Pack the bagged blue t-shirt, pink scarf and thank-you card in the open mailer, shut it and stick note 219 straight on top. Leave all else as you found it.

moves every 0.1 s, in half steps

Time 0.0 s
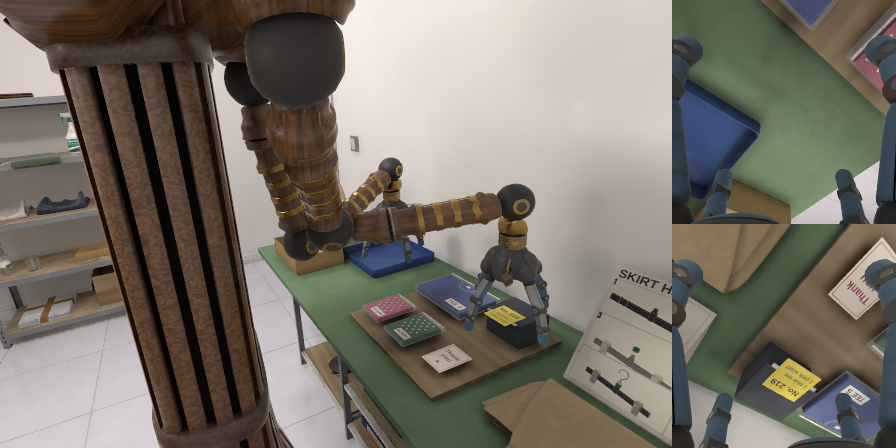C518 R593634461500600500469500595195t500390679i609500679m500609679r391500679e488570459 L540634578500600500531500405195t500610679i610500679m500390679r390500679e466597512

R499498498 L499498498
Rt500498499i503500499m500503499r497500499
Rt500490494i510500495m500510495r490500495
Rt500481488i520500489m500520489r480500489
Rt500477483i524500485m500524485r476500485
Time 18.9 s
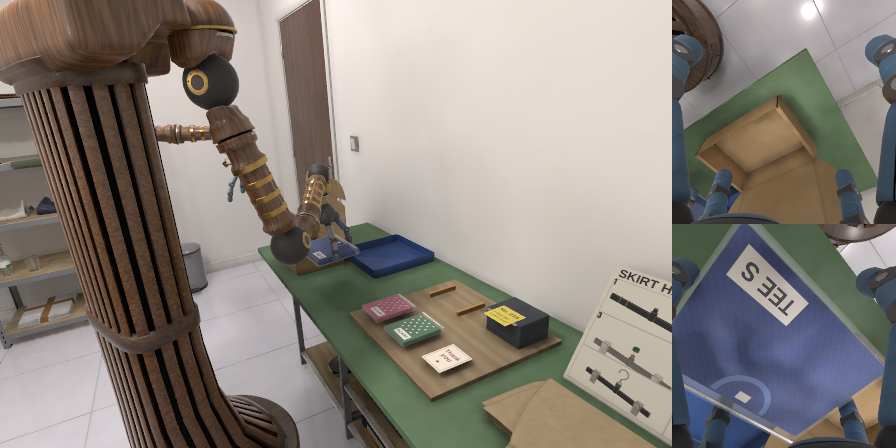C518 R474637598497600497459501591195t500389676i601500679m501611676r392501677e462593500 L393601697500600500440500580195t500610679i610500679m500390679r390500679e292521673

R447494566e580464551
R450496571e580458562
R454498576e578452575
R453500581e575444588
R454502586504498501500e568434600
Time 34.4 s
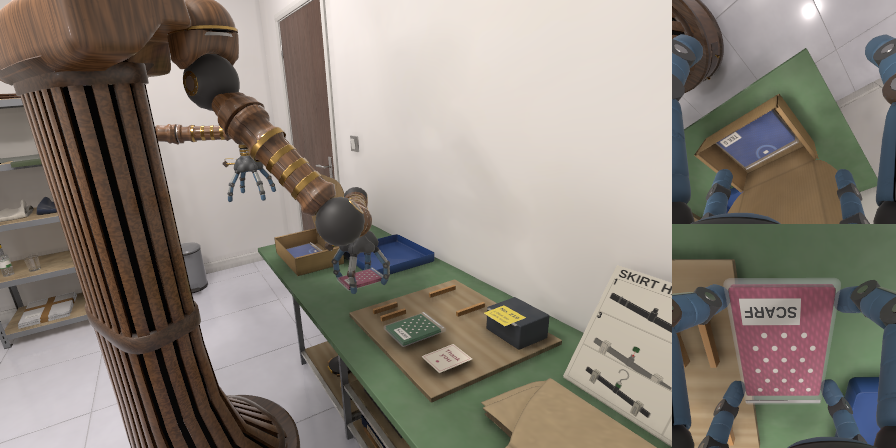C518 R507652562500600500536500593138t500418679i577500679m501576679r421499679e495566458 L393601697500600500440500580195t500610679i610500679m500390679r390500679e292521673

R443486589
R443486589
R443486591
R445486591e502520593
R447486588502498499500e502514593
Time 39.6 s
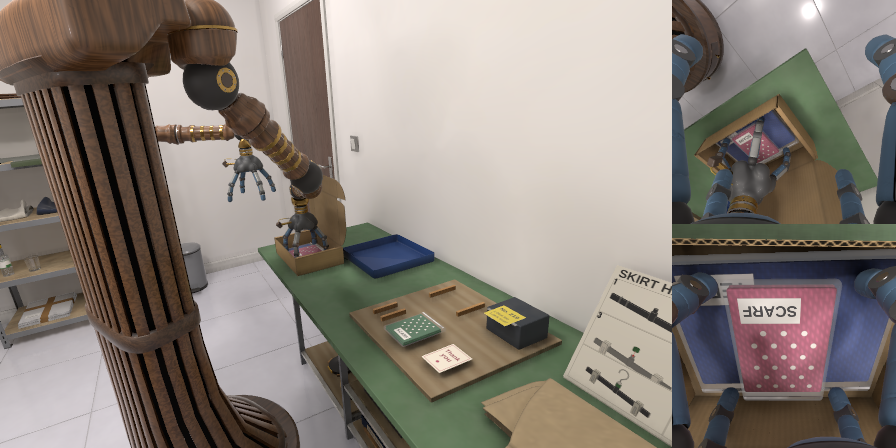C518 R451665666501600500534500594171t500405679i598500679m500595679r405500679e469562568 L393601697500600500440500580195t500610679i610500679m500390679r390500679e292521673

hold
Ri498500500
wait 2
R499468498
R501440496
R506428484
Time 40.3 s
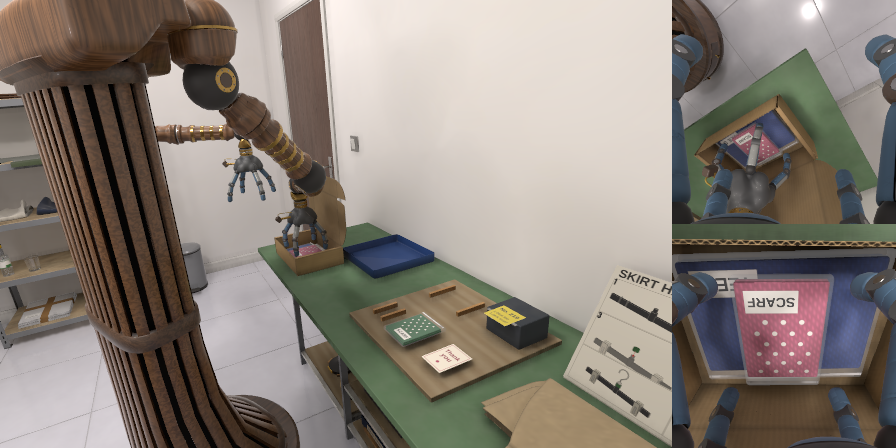C518 R452658666501600500534500594171t500405679i595500679m500595679r405500679e472561566 L393602697500600500440500580195t500610679i610500679m500390679r390500679e292521673

R514432467e541498475
R530448440496502499500e548508454
R544466414t500502500i497500500m500499500r502500500e549520433
R550480400494500500500t500508500i491500500m500493500r508500500e545526420
R552482398494500500500t500511500i488500501m500489500r511500500e540524417
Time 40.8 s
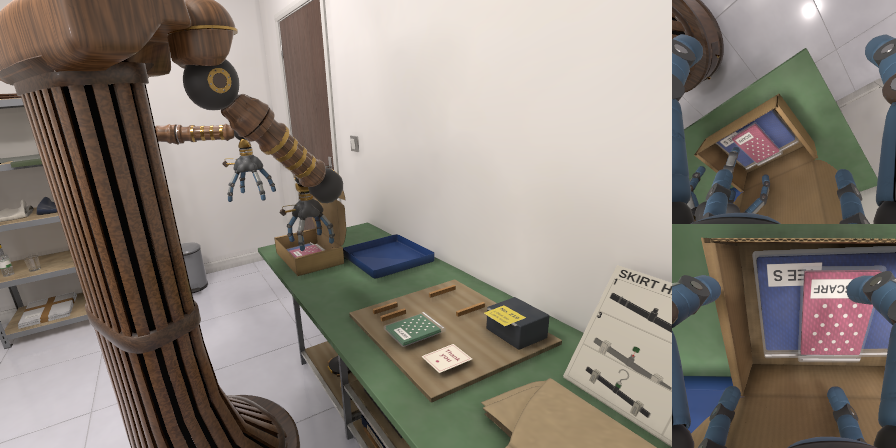C518 R462646647501600498534501594161t500410679i589500679m500591679r410500679e485566549 L393601697500600500440500580195t500610679i610500679m500390679r390500679e292521673

R552488398493500498500t500509500i487500500m500489500r511500500e534524419
R550492398t500506500i488500500m500489500r511500500e528520418
R550492398493500498500t500504500i489500500m500489500r511500500e523518415
R551492396t500505500i488500500m500489500r512500500e519516416
R552496398494502500500t500507500i488500500m500489500r512500500e519512416
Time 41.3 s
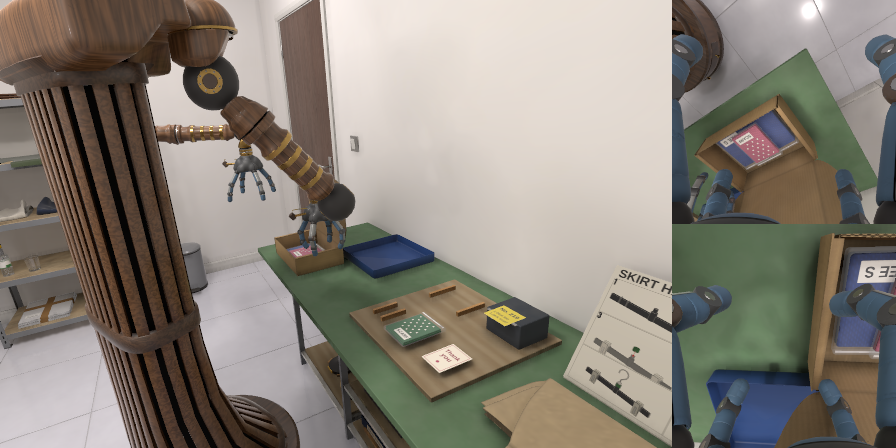C518 R475643620503600495534503594133t500421679i570500679m500573679r428500679e493573523 L393602697500600500440500580195t500610679i610500679m500390679r390500679e292521673

R552498398493502498500t500508500i489500500m500488500r512500500e517508417
R551498396493500498500t500509500i495500500m500490500r505500500e513504416
R551498396494500500500t500510500i497500500m500495500r505500500e513500414
R551500396494500500500t500506500i499500500m500499500r501500500e513494416
R551500396493502498500t500502499i493500499m500493499r508500499e513490416
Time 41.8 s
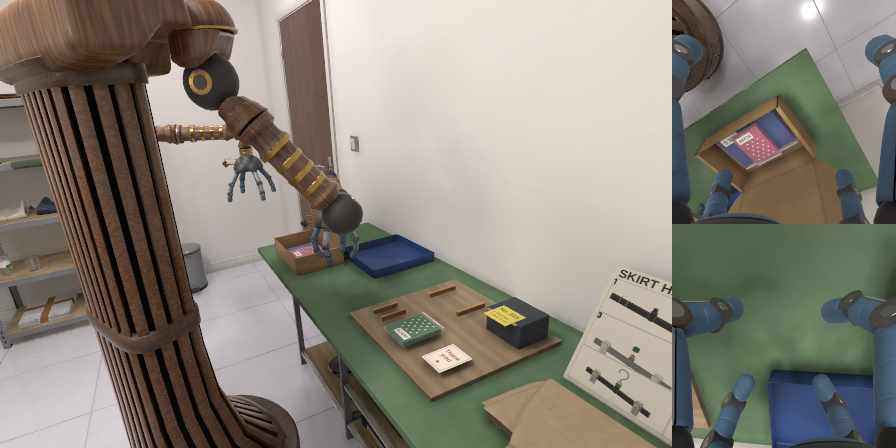C518 R489643593505600492535506594110t500434679i562500679m500563679r437500679e496574497 L393601697500600500440500580195t500610679i610500679m500390679r390500679e292521673

R552500398493502498500t500502500i499500500m500498500r502500500
R552502398494500500500t500502500i499500500m500498500r501500500
R551502396494500500500t500506499i495500499m500495499r505500499
R551502396t500503500i501500500m500502500r499500500
R552504398496500499500
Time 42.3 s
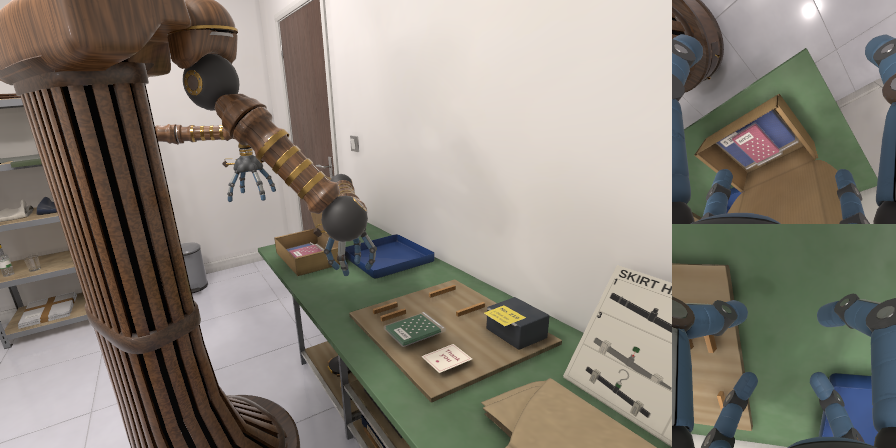C518 R503643565506599489535508593101t500438679i559500678m500559679r441500679e497569471 L393601697500600500440500580195t500610679i610500679m500390679r390500679e292521673

R552504398494500500500
R550502400494502500500i502500500e505462426
R551502402496502499500
R552502399496500499500
R550502400496500499500
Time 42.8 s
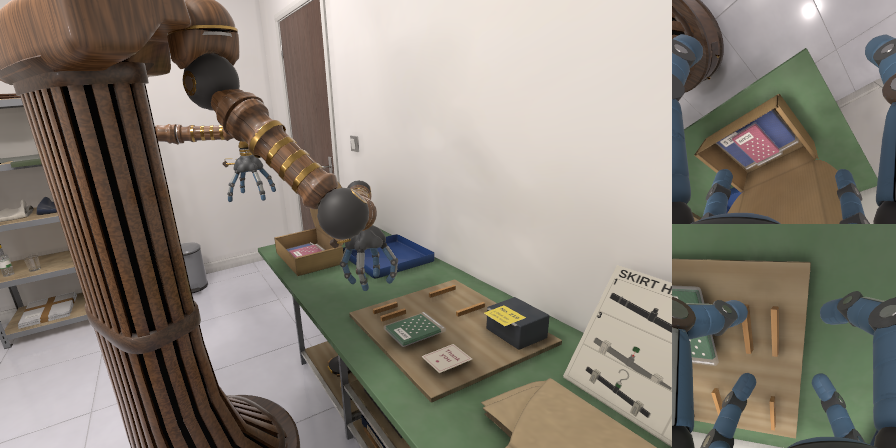C518 R517644538507599485535512593104t500438679i561500679m500562679r439500679e497559449 L393601697500600500440500580195t500610679i610500679m500390679r390500679e292521673

R550502400
R552502399496502499500
R551502402495502497500
R551502404e505442447
R553500403498500499500e518426450
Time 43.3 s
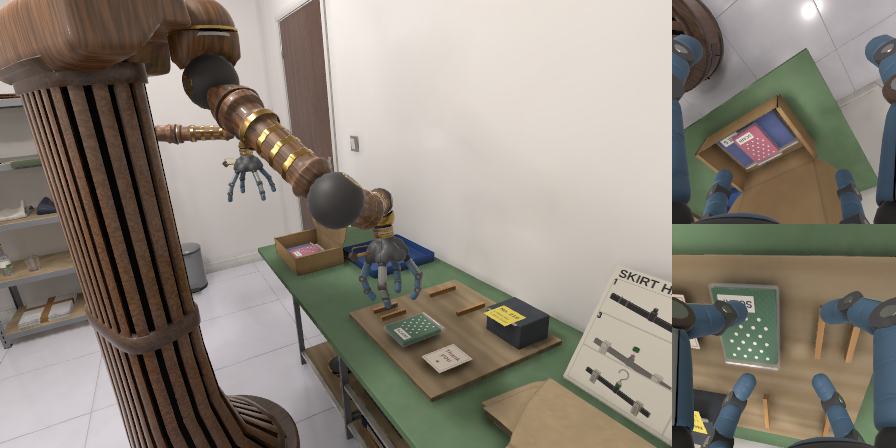C518 R531645511508598482536514592104t500438679i562500679m500562679r439500679e494547431 L393601696500600500440500580195t500610679i610500679m500390679r390500679e292521673

R553500401496500499500e511432456
R553500401496500499500e515428463
R551500402498500499500e512432466
R553498403497500497500
R554496405
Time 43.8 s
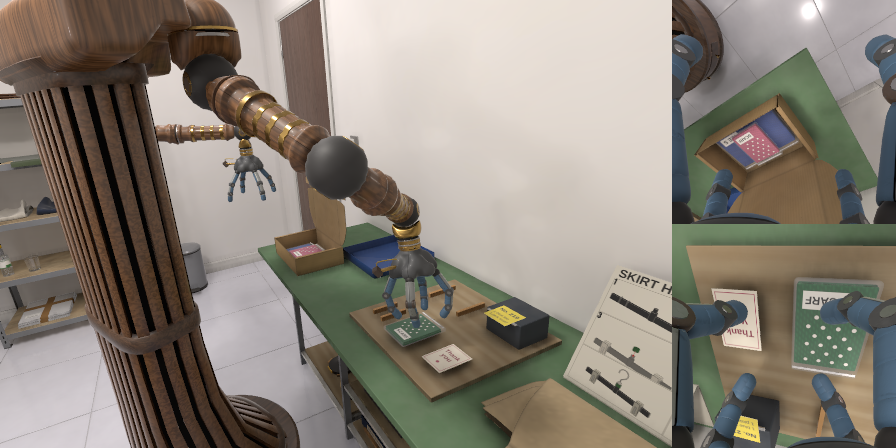C518 R546646485510597479536516592104t500438679i562500679m500562679r439500679e495529419 L393601696500600500440500580195t500610679i610500679m500390679r390500679e292522673

R554494405498500499500
R552496408496500499500
R544498422
R534496441497502497500
R517496469
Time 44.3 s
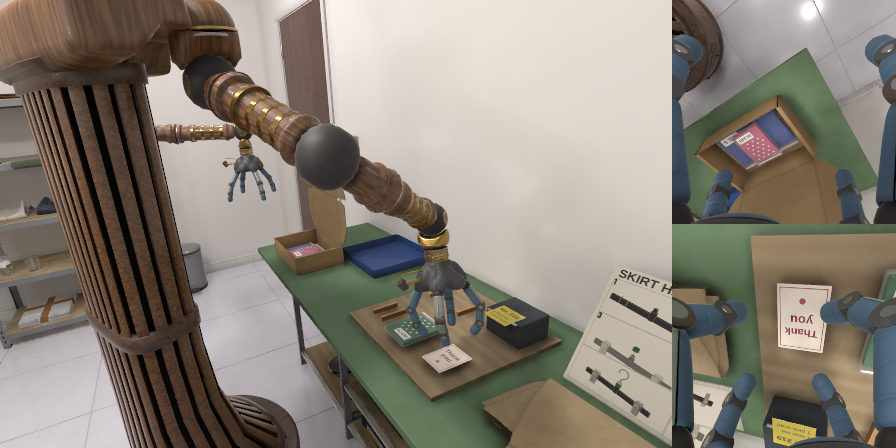C518 R558645465510597477537518591104t500438679i562500679m500562679r439500679e492523414 L393601696500600500440500580195t500610679i610500679m500390679r390500679e292521673

hold
R498498499
hold
R498498501
hold
R496498501
R495498503e507494504
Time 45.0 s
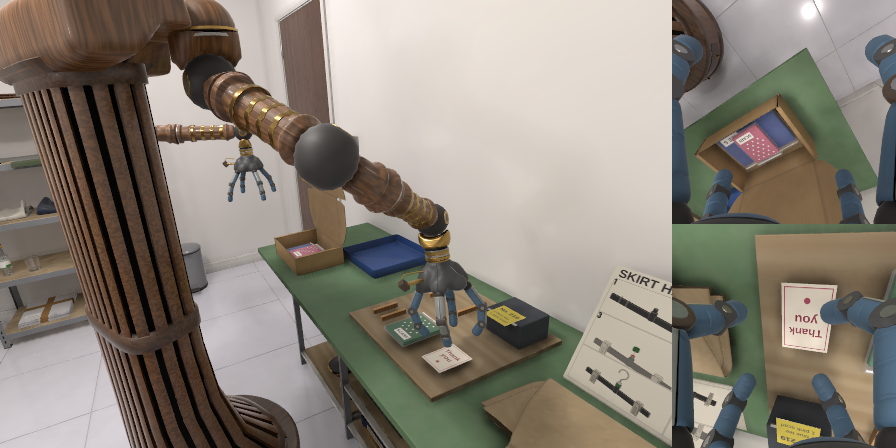C518 R559645464511597476537518591104t500438679i562500679m500562679r439500679e492523413 L393601696500600500440500580195t500610679i610500679m500390679r390500679e292521673

Re507494504
hold
hold
hold
R496528499
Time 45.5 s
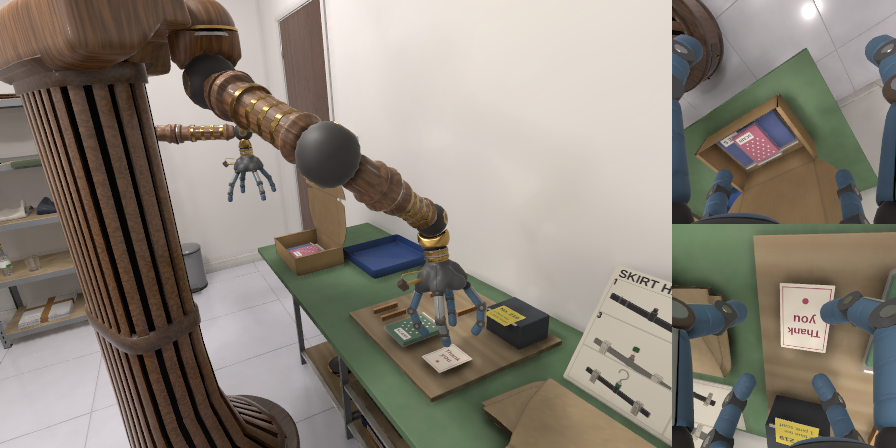C518 R558645464511597476537518591104t500438679i562500679m500562679r439500679e492522414 L393601696500600500440500580195t500610679i610500679m500390679r390500679e292521673

R494556500
R494560502
R498548499
R498542499
R498536499t500503500i498500500m500497500r502500500
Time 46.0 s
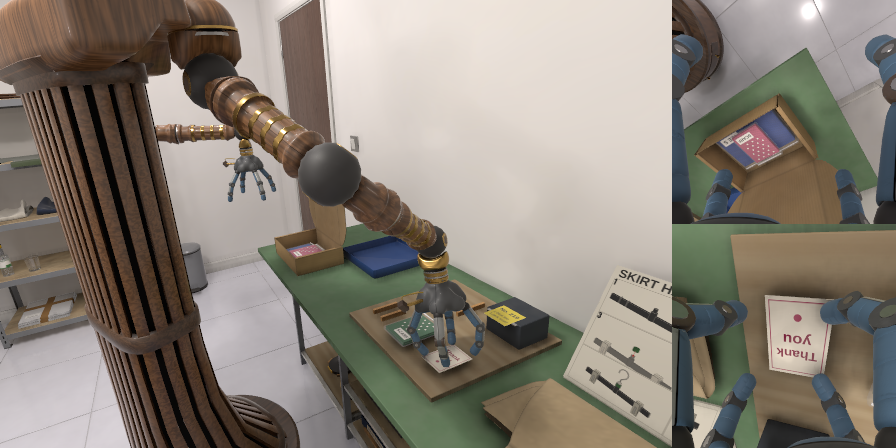C518 R558659464511597476537518591104t500438679i562500679m500562679r439500679e492531418 L394601696500600500440500580195t500610679i610500679m500390679r390500679e292521673

R496520501i496500499m500495499r504500499
R497506503t500505499i492500499m500492499r508500499
R495502503t500506499i490500499m501490499r509500499
R497500503i493500499m501493499
R497500503t500504499i495500499m500494499r505500499
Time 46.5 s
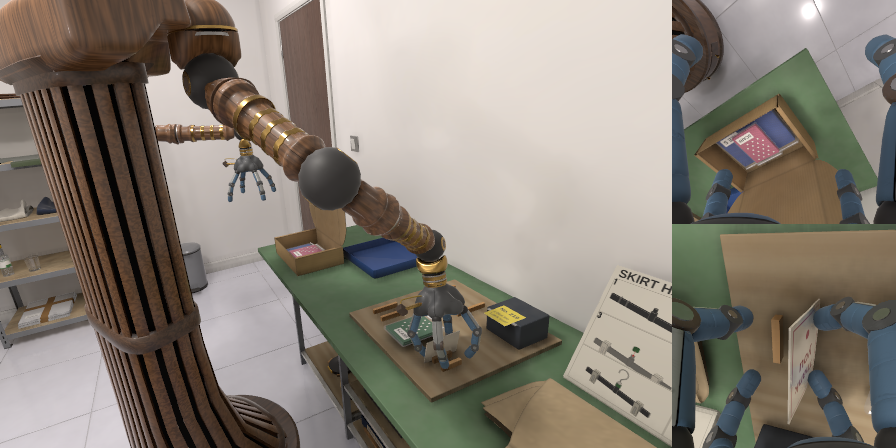C518 R557662465511597476537518591087t500446678i553500677m500553678r449500678e492534419 L393601696500600500440500580195t500610679i610500679m500390679r390500679e292521673

Rt500502500i498500500m500497500r502500500
R497498503i498500500m500497500
R497498503i499500500m500499500
R497500505t500505499i495500499m500494499r505500499
R497500505t500504500i496500500m500496500r504500500
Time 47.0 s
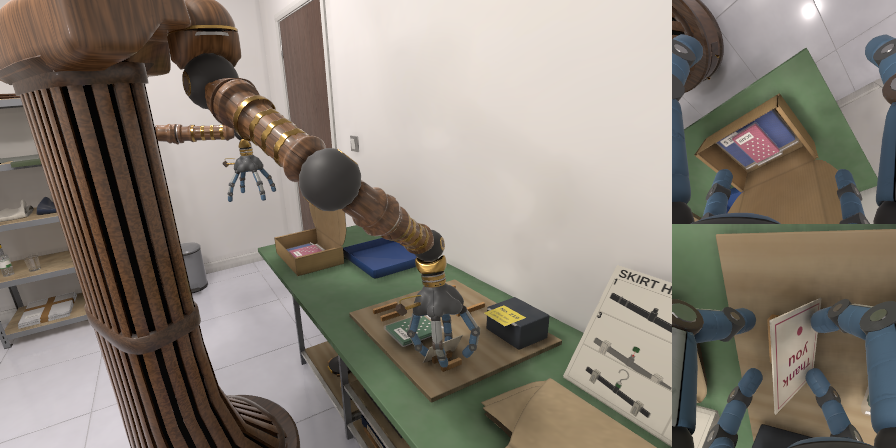C518 R557663466511597476537518591079t500450678i549500677m500548677r452500677e492534420 L393601696500600500440500580195t500610679i610500679m500390679r390500679e292521673

R497498503t500499501i502500502m500501501r499500501
R495498503t500502502i499500502m500498502r501500502
R495500503t500503501i498500501m500497501r503500501
R497500503t500506500i493500500m500496500
R497500503t500506500i495500500m500494500r505500500
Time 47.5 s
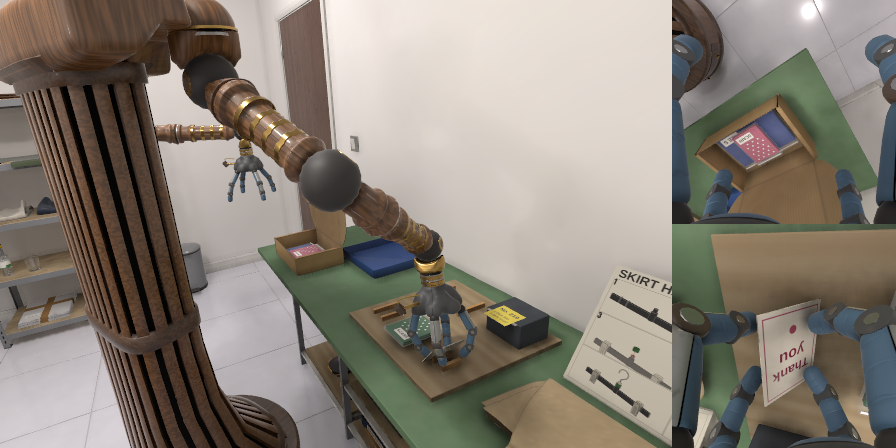C518 R556663467511597476537518591073t500453679i546500679m500546679r455500679e492535420 L393601696500600500440500580195t500610679i610500679m500390679r390500679e292521673

R497500503t500505500i495500500r505500500
R497498503t500505500i495500500m500495500r505500500
R497498503t500506500i495500500m500494500r505500500
R497500503t500505500i495500500m500494500r505500500
R497500503t500505500i495500500m500494500r505500500
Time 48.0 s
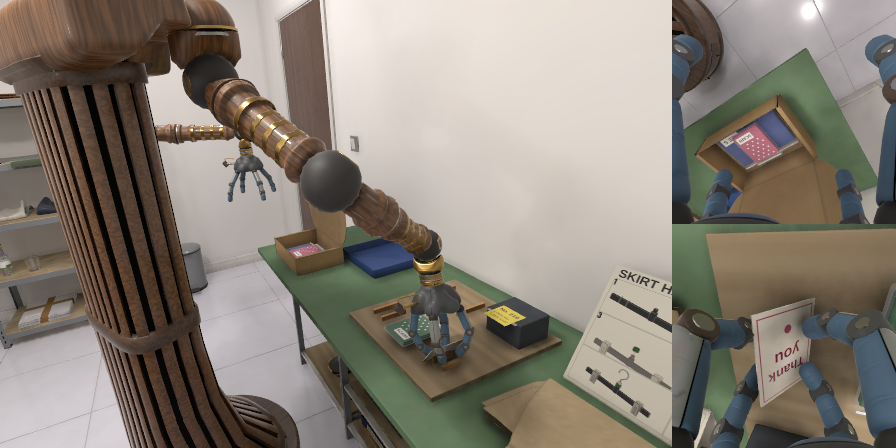C518 R556663469511597476537518591055t500463679i538500679m500537679r463500679e492535420 L393601696500600500440500580195t500610679i610500679m500390679r390500679e292521673

R497500503t500505500i495500500m500494500r505500500
R497500503t500505500i495500500m500494500r505500500
R497498503t500505500i495500500m500494500r505500500
R497498503t500505500i495500500m500500499r505500500
R497498503t500505500i495500500r505500500
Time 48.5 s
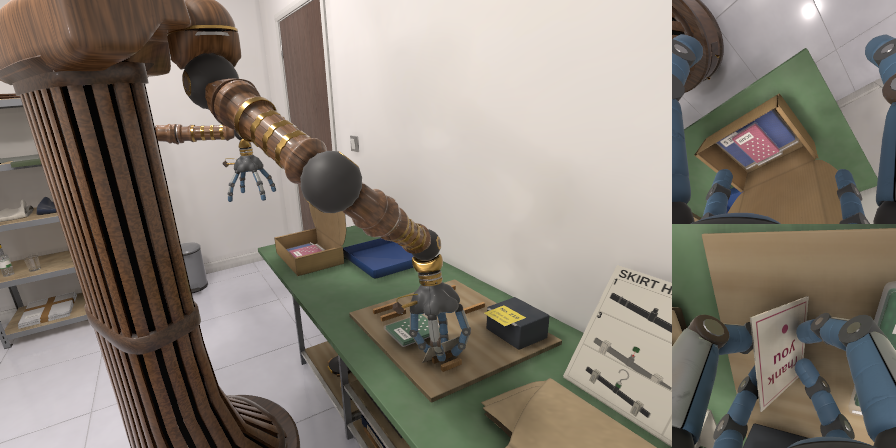C518 R556663470511597476537518591041t500471679i531500679m500531679r470500679e493535421 L393601696500600500440500580195t500610679i610500679m500390679r390500679e292521673

R497496503t500505500i495500500r505500500
R497496503t500505500i495500500r505500500
R497496503t500506500i494500500r506500500
R495496503i494500500r506500500
R495496503t500505500i494500500r506500500
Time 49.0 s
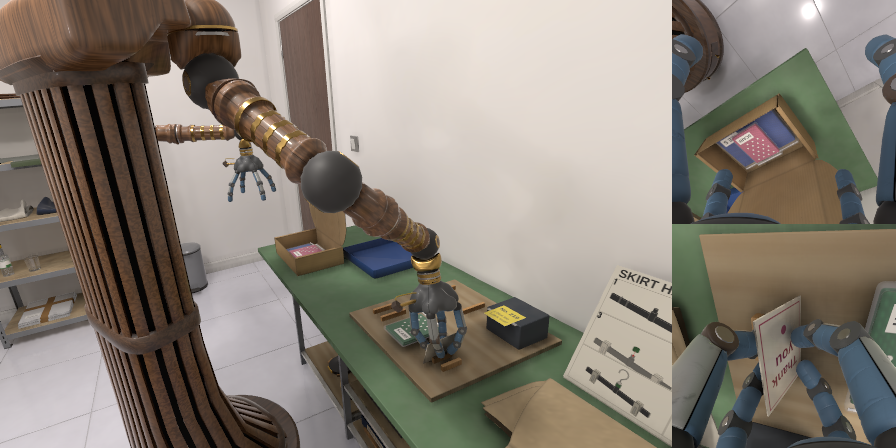C518 R555663471511597476537518591034t500479679i523500679m500533679r478500679e493535421 L393601696500600500440500580195t500610679i610500679m500390679r390500679e292521673

R497496503i494500500r505500500
R497496503t500504498i495500497m500495498r505500497
R497496503t500503499i497500499m500498500r503500499
R497496503i496500500m500494501r503500500
Rt500501501m500491501
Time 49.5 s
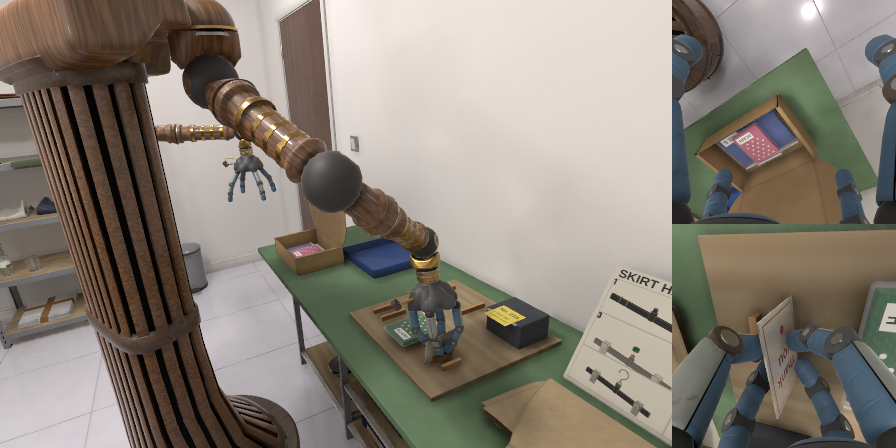C518 R555662472511597476537518591026t500484678i517500679m500530679r483500678e493535421 L393601696500600500440500580195t500610679i610500679m500390679r390500679e292521673

Rm500489500
Rt500504500i496500500m500494500r504500500
Rt500505500i495500500m500494500r505500500
Rt500503500i499500500m500495500r505500500
Rt500499500m500494500r506500500
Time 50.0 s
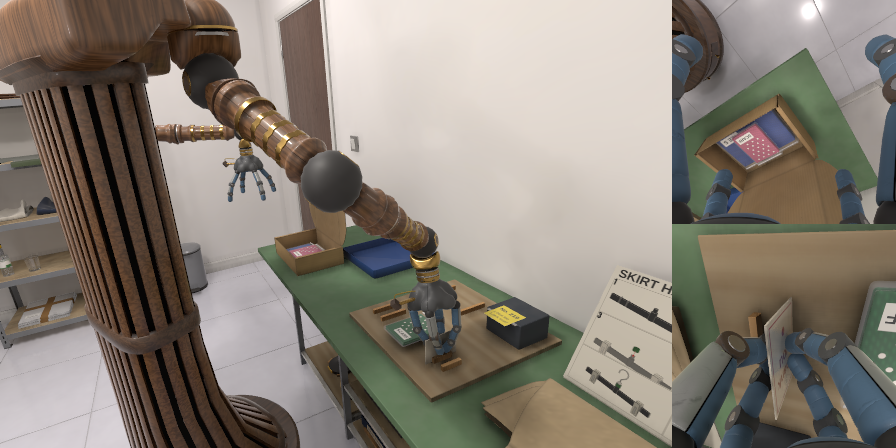C518 R554662472511597476537518591012t500487680i514501680m500519679r488500680e493535421 L393601696500600500440500580195t500610679i610500679m500390679r390500679e292521673

Rm500494499r506500499
Rm500494499r502500498
Rt500504499i495499498m499496498r506500497
Rt500507496i490500495m499493495r510501494
Rt500508496i489500494m499492494r512501493
